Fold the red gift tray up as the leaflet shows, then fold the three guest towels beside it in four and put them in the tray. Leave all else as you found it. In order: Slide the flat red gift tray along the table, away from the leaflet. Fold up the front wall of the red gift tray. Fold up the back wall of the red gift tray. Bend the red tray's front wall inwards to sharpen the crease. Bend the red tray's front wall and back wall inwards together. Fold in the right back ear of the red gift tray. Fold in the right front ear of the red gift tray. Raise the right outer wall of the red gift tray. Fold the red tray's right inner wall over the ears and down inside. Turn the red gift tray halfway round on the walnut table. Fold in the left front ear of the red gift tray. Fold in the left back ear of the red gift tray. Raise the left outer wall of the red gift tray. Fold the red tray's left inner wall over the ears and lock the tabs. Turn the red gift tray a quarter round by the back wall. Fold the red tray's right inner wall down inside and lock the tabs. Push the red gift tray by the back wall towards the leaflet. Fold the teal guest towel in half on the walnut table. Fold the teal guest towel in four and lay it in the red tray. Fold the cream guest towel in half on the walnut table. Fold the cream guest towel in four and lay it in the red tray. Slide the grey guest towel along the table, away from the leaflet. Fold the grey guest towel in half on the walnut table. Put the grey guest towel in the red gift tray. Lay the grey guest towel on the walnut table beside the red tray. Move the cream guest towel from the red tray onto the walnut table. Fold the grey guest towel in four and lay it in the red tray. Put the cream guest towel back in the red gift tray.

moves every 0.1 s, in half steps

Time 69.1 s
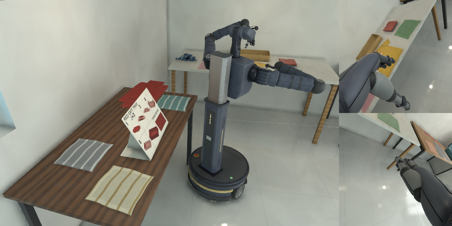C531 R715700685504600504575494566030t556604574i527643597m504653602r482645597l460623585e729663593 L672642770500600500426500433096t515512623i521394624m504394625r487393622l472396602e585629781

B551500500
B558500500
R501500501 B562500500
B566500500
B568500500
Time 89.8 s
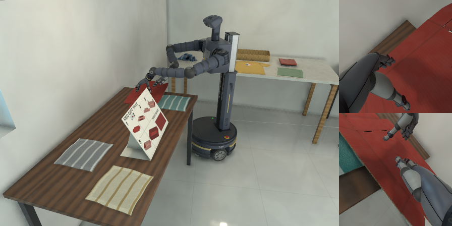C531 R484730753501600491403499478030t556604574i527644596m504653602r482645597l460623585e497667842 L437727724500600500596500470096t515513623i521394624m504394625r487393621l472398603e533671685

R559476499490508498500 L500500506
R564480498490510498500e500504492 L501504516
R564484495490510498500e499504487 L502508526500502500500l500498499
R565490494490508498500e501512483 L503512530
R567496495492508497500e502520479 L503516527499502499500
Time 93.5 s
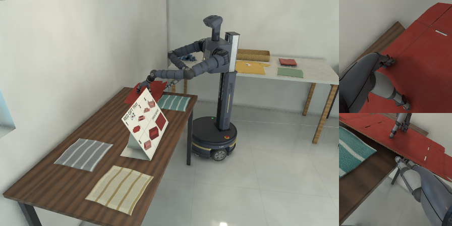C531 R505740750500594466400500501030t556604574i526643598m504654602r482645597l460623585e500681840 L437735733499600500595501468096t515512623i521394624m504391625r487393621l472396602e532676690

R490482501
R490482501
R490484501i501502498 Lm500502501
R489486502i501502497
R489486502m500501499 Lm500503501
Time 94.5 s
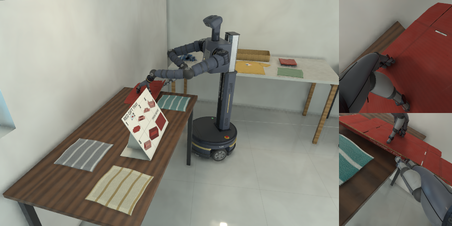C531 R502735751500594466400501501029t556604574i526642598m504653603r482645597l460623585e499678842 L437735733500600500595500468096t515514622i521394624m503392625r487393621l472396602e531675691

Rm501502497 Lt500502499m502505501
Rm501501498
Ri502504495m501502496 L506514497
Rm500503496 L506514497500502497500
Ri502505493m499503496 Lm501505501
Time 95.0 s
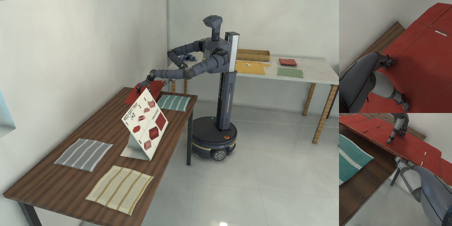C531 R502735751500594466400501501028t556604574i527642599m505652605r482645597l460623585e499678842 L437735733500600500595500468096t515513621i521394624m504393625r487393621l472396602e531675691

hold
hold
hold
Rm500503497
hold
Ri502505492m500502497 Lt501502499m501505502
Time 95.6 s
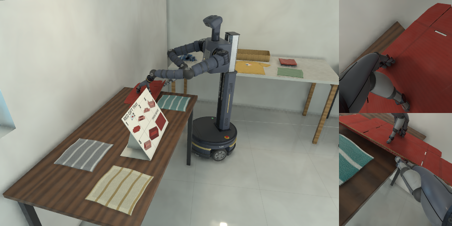C531 R502735751500594466400501501028t556604574i527642599m504651605r482645597l460623585e499678842 L437735733500600500595500468096t515513621i521394624m504393625r487393621l472396602e531676691

Ri502505492m500502498
Ri502505491
Ri502505491m500502497
Ri502505491m501502496
Ri502506490
Ri502506489m500504494
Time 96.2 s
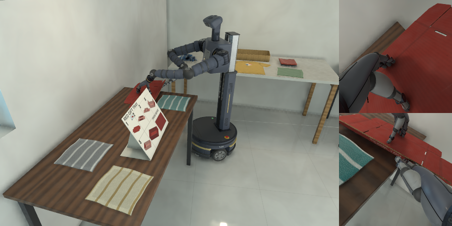C531 R502735751500594466400501501029t556604574i527644596m504651604r482645597l460623585e499678842 L437735733500600500595500468096t515513621i521394624m504394626r487393621l472396602e531675691

Ri501506489m500503496
Ri501506488 Lm502505500
Rm500503497 Lt501503499
Ri502506487m500503497
Ri502505489m500501500
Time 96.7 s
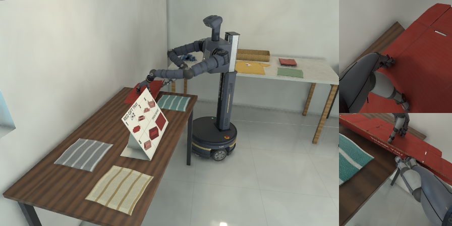C531 R502735751500594466400501501032t556604574i527647590m504655600r482645597l460623585e499678842 L437735733501600500595499468096t515514621i521394624m505395625r487393621l472396602e531675691

Ri501504493 Lm500503501
Ri501503495m500499502
Ri501503496
Ri501503497m500499501 Lm500502501
Ri501503498
Ri500502498
Ri500502498 Lt500502499
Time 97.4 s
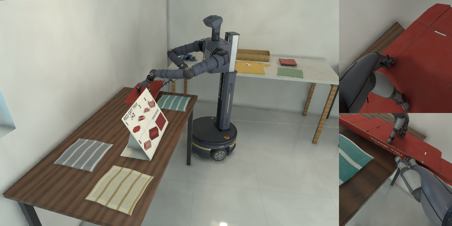C531 R502735751500594466400501501031t556604574i527646592m504653602r482645597l460623585e499678842 L437734733500600500595500467096t515514621i521394624m505395626r487393621l472396602e531675691

Ri501502498 Lm499501500
Ri501502499
hold
Ri501502498 Lm500501501
Ri501502498
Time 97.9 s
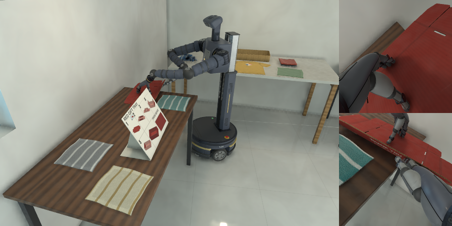C531 R502734751500594466400500501030t556604574i527645595m504653602r482645597l460623585e499678842 L437735733500600500594500467096t515513621i521394624m504395625r487393621l472396602e531676691

Ri501502498 Lm500500501
Ri501501499 Lt501503499
hold
Rm500502498
hold
Ri502502498m500503497 Lm499499500
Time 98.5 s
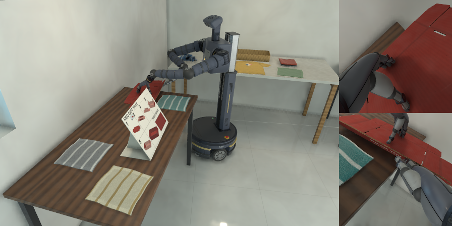C531 R502734751500594466400500501029t556604574i526644597m504652603r482645597l460623585e499678842 L437735733500600500594500467096t515513621i521394624m504395625r487393621l472396602e531676691

hold
Rm501503497
Ri502500499m501501498
Ri502500500m501500499
R497496503i501501498m501503495
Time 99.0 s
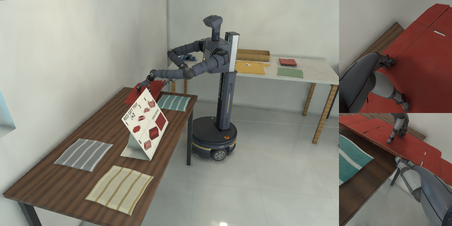C531 R502734751500594466400500501027t556604574i527642599m505651606r482645597l460623585e499678842 L438735733500600500594500467096t515513621i521394624m504394625r487393621l472396602e531676691

R497492511i501503496m500500499 Lm500499501
R497490514i501505493m499500500e497486517
R493490510m499504495r500501499 Lm500499501
R488490505i500506491
R484488504i500507490m500504495
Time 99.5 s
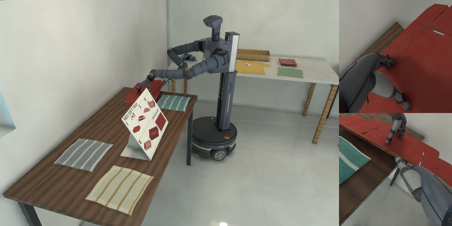C531 R500732754501594466400501501026t556604574i527641601m504649607r482644598l460623585e499676845 L437735733500600500595500467096t516513622i521394624m504393626r487393621l472396602e531676691

R483488502i500506490m500504494r500501499
R483490502i500506490m501505493
R482490501i501506489m502506492r500502498 Lm500501500
R479490501i501507489m502506491 Lt498504498
R479490501i502506489m502506490
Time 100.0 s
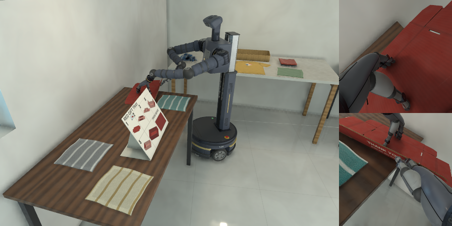C531 R497731754501594466400501501027t556604574i526642597m503649607r482646597l460623585e499674847 L437734733501600500595499468096t516512622i521394624m503392625r487393621l472396602e531675691

R480492502i502505491m502507490r501500500 Lm502503500
R479492503i502505492m503506490
R477494502m503507491r500499501 Lm502504500
R479494501m503507491 Lt500504499
R482496501i502504497m503508490
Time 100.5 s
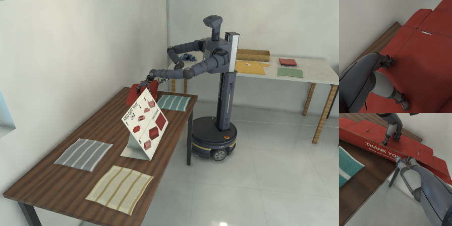C531 R493730755501594466400501502029t556604574i527644592m504651602r482645598l460623585e499673848 L437735733501600500595499468096t514511622i521394624m504393625r487393621l472396602e531675691

R486496499m503508490
Rm503508490 Lt501504498
Ri502502498m502505495
Rm502508490 Lt502504498
Ri502502499m503505496 Lm502502501
Ri502501499m503507492
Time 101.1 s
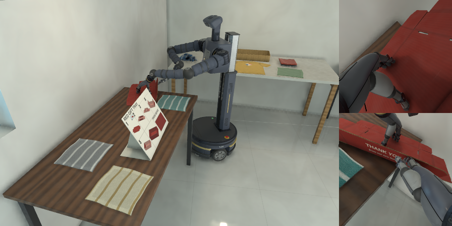C531 R492730755501594466400501502031t556604574i527646593m504653601r482645598l460623585e499673849 L437735733500600500595500468096t514512622i521394624m504393625r487393621l472396602e531675691

Ri502501499m503506493 Lt502504499m502503502
Ri501501499m503504495
Ri501501500m503504496 Lt502504498
Lt502504498m501503501
Ri501499502m503505494
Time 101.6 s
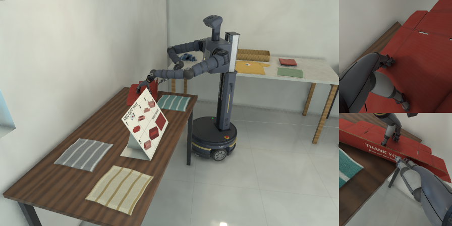C531 R492730755500594466400501502030t556604574i528645595m504652603r482645598l460623585e499673849 L437735733500600500595500468096t515513621i521394624m504393626r487393621l472396602e531675691

Ri501500500
hold
Ri500499500m504506492
Lm501504500
Ri500501499m504507491
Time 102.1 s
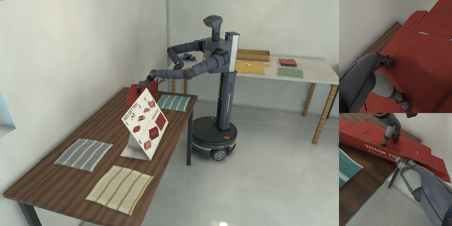C531 R492730755500594466400501502029t556604574i528643596m504651604r482645598l460623585e499673849 L437735733499600500595500468096t515513621i521394624m504393625r487393621l472396602e531676691

Ri499500500m504507492
Lm500504501
Rm505507491
Rm505508489 Lm500505502
Rm505509489
Rm505508490 Lm501505502
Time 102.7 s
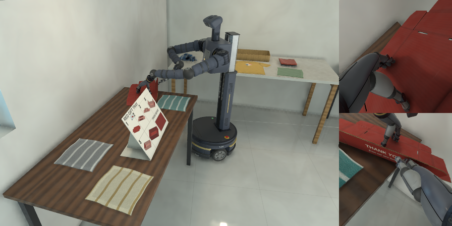C531 R492730755500594466400501502029t556604574i527643597m503652603r482645598l460623585e499673849 L437735733500600500595500467096t515513621i521394624m504393625r487393621l472396602e531676691

hold
Rm506508489 Lm501506501
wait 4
Lm502506501
Rm506509489
hold
Lm501506501
R494496497500498503500m506507490
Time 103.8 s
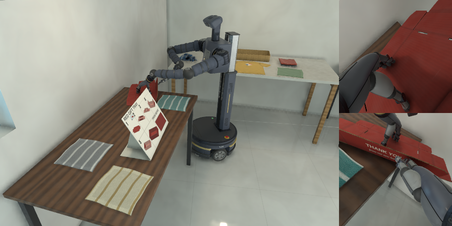C531 R492730755501594466400502502030t556604574i527643597m504654602r482645598l460623585e499673849 L437735733500600500595500468096t515513621i521394624m504394625r487393621l472396602e531675691

Rm507506491
hold
Rm507506492
R496498498m506505493
Rm506509486
Rm506508488
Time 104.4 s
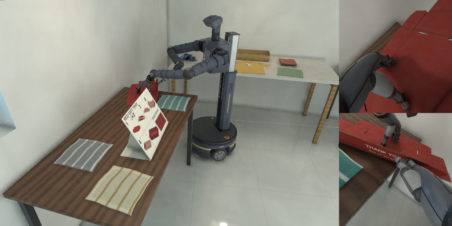C531 R492730755500594466400501502029t556604574i527643597m505653603r482645598l460623585e499673849 L437735733500600500595500467096t515513621i521394624m504394625r487393621l472396602e531676691

Rm505510486
Rm505509488 Lm501506502
Rm505509488
Rm505508488
Rm505508487
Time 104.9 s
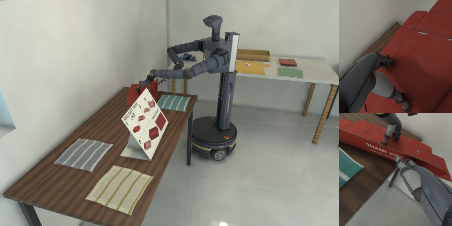C531 R492730755501594466400502502030t556604574i527643597m505655601r482645598l460623585e499673849 L437734733500600500595500468096t515513621i521394624m504394626r487393621l472396602e531675691

Rm504509486
Rm504507489
Rm504507488
hold
R496498498501498504500
R504502499503492509500m504507489e497492497 Lm501506500
R516506496505484512500
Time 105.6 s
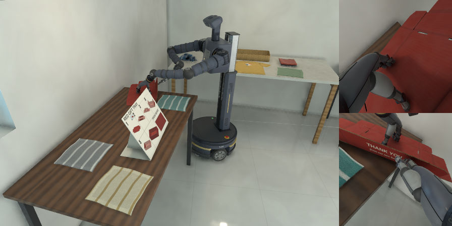C531 R493730755500594466400500500031t556604574i527643597m505655601r482645598l460623585e499673849 L437734733500600500595500468096t515513621i521394624m504394626r487393621l472396602e531676691

R523512495507478513500m503506489
R526518492507476513500m503506489 Lm500506501
R529522490508474514500m502505490
R529526484508474514500m502504491 Lt500502500m500506502
R522528480509474513500m501504491
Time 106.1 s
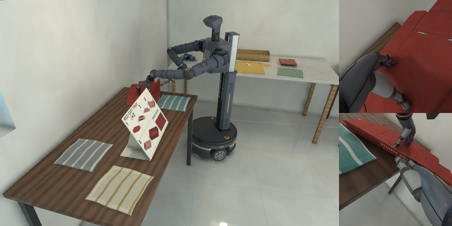C531 R500735753495596472403489479033t556604574i527643597m507659595r482645598l460623585e499674846 L437735733499600500595501467096t516515620i521394624m504393625r487393621l472396602e532676690

R512526475509474513500m500503492e497498473 Lt499499501
R503520470508474512500m499500497e495492474 L503514497500500497500t499497502
R494516470507478513500m499499500e495492474 L504516496500500500500
R490510474507480510500m499499502 L506516497
R488504478505484509500m499499503 L504516496500500497500t500499501m500507502
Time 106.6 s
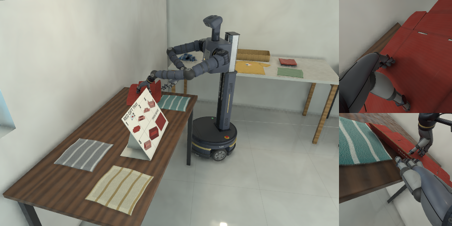C531 R500740746490597477411481458032t556604574i527643597m506658592r482645598l460623585e498673839 L437735733497600501594503467096t515514622i521394624m504393625r487393621l472396602e532676689

R490502490m499499503 L503516497t500498501
R496500496m499499503
R499500499500498500500m499499502
Rm499499502 Lt501497501
Rm500499502 Lt501496501
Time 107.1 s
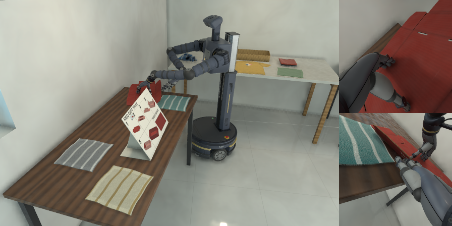C531 R499740745489597478414479454031t556604574i527643597m504656597r482645598l460623585e498672839 L437735733496600501594504467096t515514622i521394624m504394626r487393621l472396602e532677689

Rm500499502
Rm500499502 Lt501495501
Rm500499502 Lt501495502m501507501
Rm500499502
R494498500m500499502 Lt501494502
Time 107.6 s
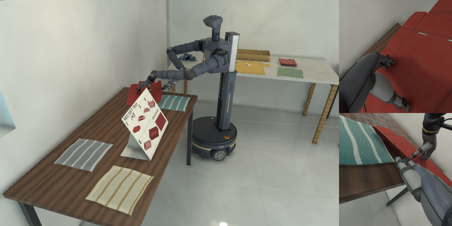C531 R499740745489597478414479454030t556604574i527643597m504654601r482645598l460623585e498672839 L437735733496600501594504467096t515514622i521394624m504394625r487393621l472396602e532677689

R492492500
R489488500 Lt500494502
R486486499
R485484498 Lt500493502
R483484499r500502498
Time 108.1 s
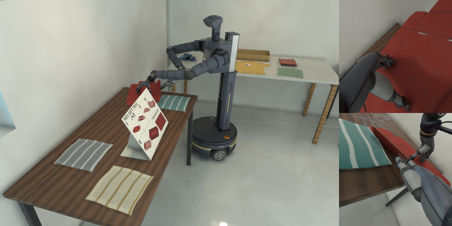C531 R497737745489597478414480454029t556604574i527643597m505653603r482643599l460623585e497670840 L437735733497600501594503467096t515513623i521394624m504393625r487393621l472396602e532677689

R483486499m500501498
R480486499
R480488499r500502497
R479490498m499502498 Lt501493502
R477490499m499501499e499486501
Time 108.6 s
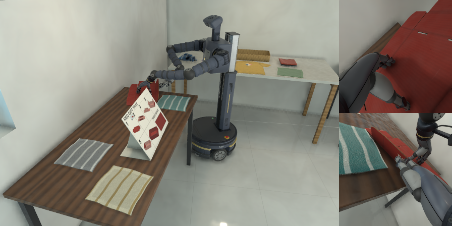C531 R493734745489597478414480453029t556604574i527643597m505651604r483642601l460623585e497668841 L437735733497600501594503467096t515513623i521394624m504393625r487393621l472396602e532677689

R476492501m499502498r499505493e498486504
R475492499m499503496e498488504 Lm500508501
R475494499m499504496r499507492e500494503
R475496499r499507492e500494503
R475496499r499507492e500494503
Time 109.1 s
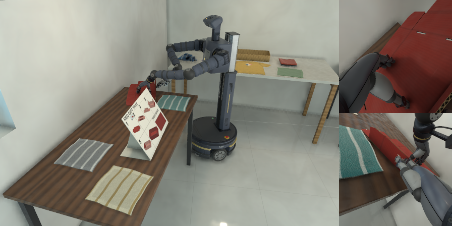C531 R488732745489597478414480453029t556604574i527643597m504652603r483643599l460623585e497665842 L437735733497600501594503467096t515510624i521394624m504395625r487393621l472396602e532676690

R477498499m499504495e500496503 Lm500505501
R477500499e500498503 Lt501497501
R483500499r498506494e500498500
Rr498506494e499494501 Lt502498500m501504501
Rm500501499r498503496
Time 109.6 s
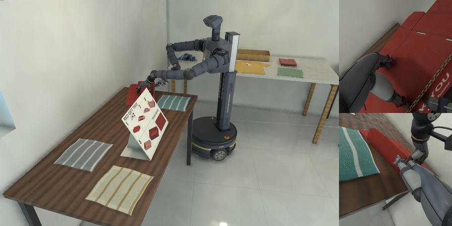C531 R485732744489597478414480453031t556604574i527643597m504656599r483646596l460623585e497664842 L437735733497600501594503467096t515510624i521394624m504395625r487393621l472396602e532676690

Rm501498502r498504495 Lt502499500m501503502
Rm501498503r498503496
Rm500498503r498502497
Rr497503496 Lt502498500
Rm500499501r497502497 Lm500502500
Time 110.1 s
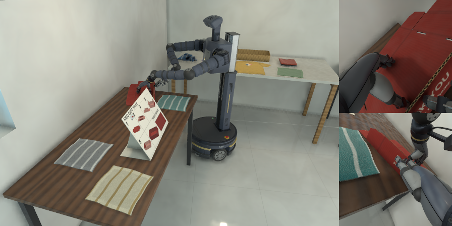C531 R485731744489597478414479453030t556604574i527643597m504654602r483646596l460623585e497664842 L437735733497600501594503467096t515510623i521394624m504395626r487393621l472396602e532677689

Rr497502498
Lm500502500
hold
Rr497503496 Lm500502501
hold
Rr497502496 Lt503498501
Rr497502497 Lm500501501
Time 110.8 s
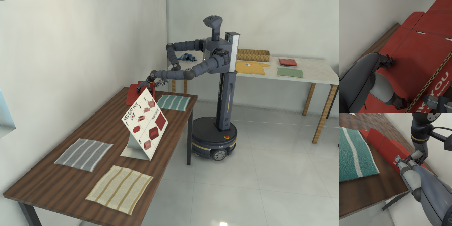C531 R485732744489597478414479453030t556604574i527643597m504653602r482646596l460623585e497664842 L438735733497600501594503467096t515510623i521394624m504395625r487393621l472396602e532677689

Rr497502496
Rr497500499
Lt503498500
hold
Lm501500500
Rr498500500
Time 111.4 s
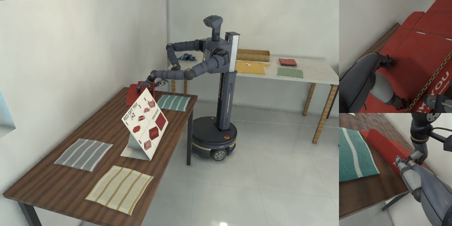C531 R484731744488597478414479453030t556604574i527643597m504653602r482645596l460623585e497664842 L438735733497600501594503467096t515510623i521394624m504394625r487393621l472396602e532677689

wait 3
Lm500500501
Rr498500500
hold
hold
R500506503r498500500
R505506506 Lm499500500
R514508506r497500501
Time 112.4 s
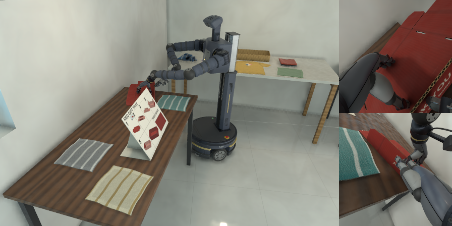C531 R486731745488597478414479453030t556604574i527643597m504653602r483645597l460623585e497664842 L438735733497600501594503467096t515510622i521394624m504394625r487393621l472396602e532677689

R522510506
R528514504r497501500
R527516502r497502498
R523516501r498499501 L501510499
R517514501r499498503 L501498499m500499500
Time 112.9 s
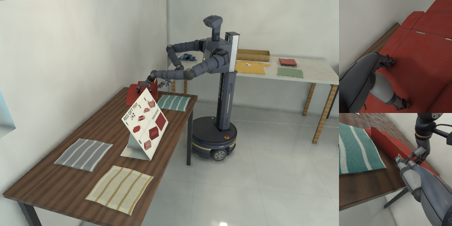C531 R493734745488597478414479454030t556604574i527643597m504653602r480644598l460623585e497667842 L438735733498600501594502467096t516509623i521394624m504393625r487393621l472396602e532676689

R511510500r500499501 L491494503500498500500
R506504500r501499501 L477494505t500501501
Rr501502497 L469494507t498503500
Rr502500500 L464496509t498503500
Rr501504495 L473502506
